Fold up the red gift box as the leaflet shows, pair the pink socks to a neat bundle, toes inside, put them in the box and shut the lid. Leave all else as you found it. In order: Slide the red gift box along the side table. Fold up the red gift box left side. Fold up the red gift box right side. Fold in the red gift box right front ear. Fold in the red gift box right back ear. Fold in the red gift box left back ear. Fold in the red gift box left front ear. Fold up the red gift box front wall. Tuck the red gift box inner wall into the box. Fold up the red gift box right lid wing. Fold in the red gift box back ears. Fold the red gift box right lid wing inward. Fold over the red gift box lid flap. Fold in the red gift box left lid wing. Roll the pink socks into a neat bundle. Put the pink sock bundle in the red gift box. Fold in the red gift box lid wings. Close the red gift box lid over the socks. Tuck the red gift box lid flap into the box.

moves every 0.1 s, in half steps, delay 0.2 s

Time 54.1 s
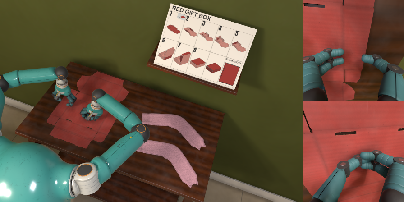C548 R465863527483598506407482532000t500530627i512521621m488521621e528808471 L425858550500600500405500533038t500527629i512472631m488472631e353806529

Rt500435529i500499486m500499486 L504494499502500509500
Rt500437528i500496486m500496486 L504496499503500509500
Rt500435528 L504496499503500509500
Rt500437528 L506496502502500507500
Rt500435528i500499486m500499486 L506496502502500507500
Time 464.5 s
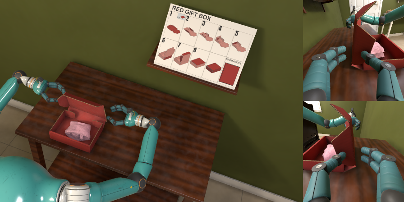C548 R490829516409520535532483593035t500473646i512526646m488526646e527844427 L426831538594520472468517407035t500527646i512474647m488475647e335846495

R498500499
hold
hold
Rt500499499
hold
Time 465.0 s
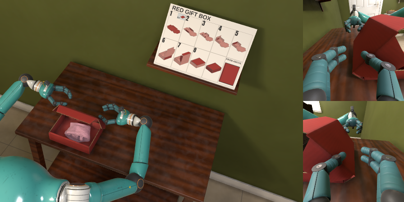C548 R482830517409521535532484593035t500473645i512526646m488526646e526846428 L433831534594520472468517407035t500527646i512474647m488475647e338848494

R502498501t500497500i500503500m500503500
R509496498499500498500t500488500i500510500m500510500 L493498504501500504500
R518492497498502493500m500510500 L486494506503498509500
R524490497497502491500t500492500 L483492507505498512500
R525488495497502491500t500496500 L483492507503498511500
R525488495498502491500t500499500 L483492509503498511500
R522488496498502491500 L481492509505498512500
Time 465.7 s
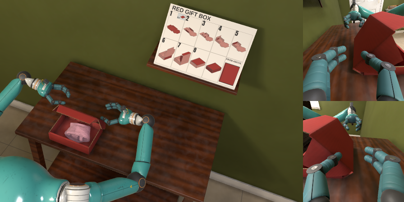C548 R486828516410526535532484593055t500463645i512535646m488535646e527843427 L430830535592527473468517407035t500527646i512474647m488475647e336845495

R523488494497502491500t500501500 L484492506505498512500
R523488492495502488500 L484494506503498511500
R522488490494504486500 L486496504503500511500
R522488490494504484500 L484494506503498511500
R522488490494502486500 L484494506503498511500
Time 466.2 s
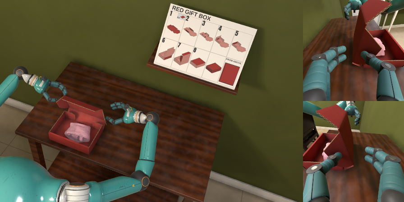C548 R492825515414535536533484593056t500463645i512536646m488536646e531838427 L425828537589537476468516407035t500527646i512474647m488475647e333840497

R520488489494502486500 L484494504505498512500
R508486486496502484500 L486496504505498510500
R493486481496502484500 L486494504503498509500
R485488479494502486500e514476488
R487490479494502486500
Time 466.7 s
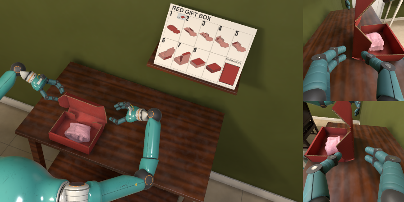C548 R496822511421549537533483593056t500463645i512536646m488536646e535831425 L421827538586547479468517407035t500527646i512474647m488475647e330835499

R491492487 L500502500
R497498495499500498500
R500500500
hold
hold
R492500500
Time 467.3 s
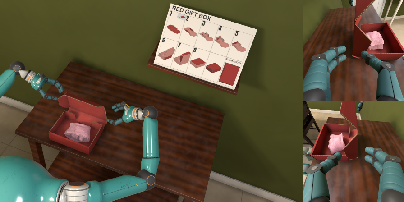C548 R494821508426557536533484593056t500463645i512536646m488536646e538827422 L421827538585549479468516407035t500527646i512474647m488475647e330833499

R481502501502500499500
R469504505502502499500
R459506511
R457506516
R462506522
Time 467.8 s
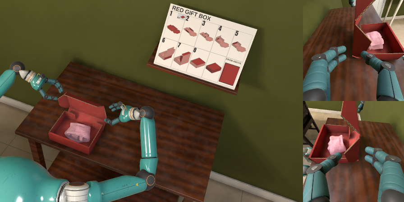C548 R489821509426557537533483593056t500463645i512536646m488536646e537827423 L421827538585549479468516407035t500527646i512474647m488475647e330833499

R464506529
R468506530
R473504527
R483502522
R492500512
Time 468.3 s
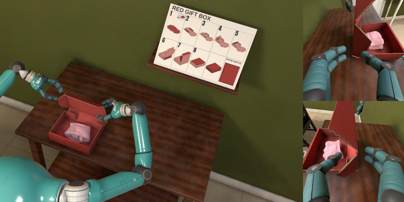C548 R479823516426557537533483593056t500463645i512536646m488536646e532829431 L421827538585549479468516407035t500527646i512474647m488475647e330833499

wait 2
Rt500503500i500497500m500497500
Rt500505500i500495500m500495500
hold
Rt500505500i500495500m500495500
Rt500505500i500495500m500495500
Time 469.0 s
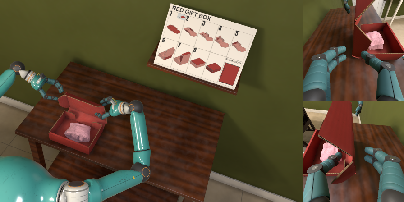C548 R478823518426556537533483593050t500466645i512533646m488533646e531829432 L421827538585548479468516407035t500527646i512474647m488475647e330833499

Rt500505500i500495500m500495500
Rt500505500i500495500m500495500
Rt500505500i500495500m500495500
Rt500505500i500495500m500495500
Rt500505500i500495500m500495500
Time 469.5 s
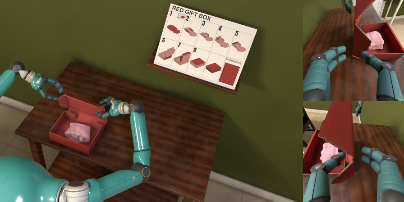C548 R478823517426556537533483593037t500472645i512527646m488527646e531829432 L421827538585548479468516407035t500527646i512474647m488475647e330833499

Rt500505500i500495500m500495500
Rt500505500i500495500m500495500
Rt500505500i500495500m500495500
Rt500505500i500495500m500495500
Rt500505500i500495500m500495500
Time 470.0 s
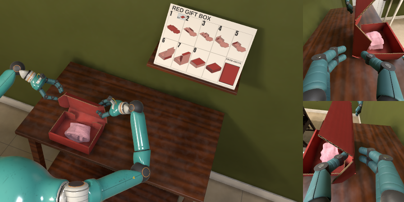C548 R478823517426556537533483593023t500480645i512520646m488520646e531829432 L421827538585548479468516407035t500527646i512474647m488475647e330833499

Rt500505500i500495500m500495500
Rt500505500i500495500m500495500
Rt500505500i500495500m500495500
Rt500505500i500495500m500495500
Rt500505500i500495500m500495500
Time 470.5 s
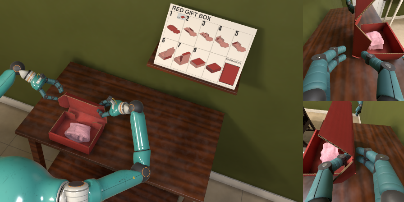C548 R478823517426556537533483593009t500487645i512513647m488513647e531829432 L421827538585548479468516407035t500527646i512474647m488475647e330833499

Rt500505500i500495500m500495500
Rt500501500i500499500m500499500
Rt500511494i500492496m500491496
Rt500522487i500483491m500483491
Rt500530479i500476486m500476486
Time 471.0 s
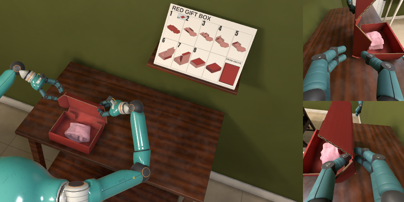C548 R478823517426556537533483593000t500491646i512508647m488509647e531829432 L421827538585549479468516407035t500527646i512474647m488475647e330833499

Rt500528481
Rt500528481m500476487
hold
hold
hold
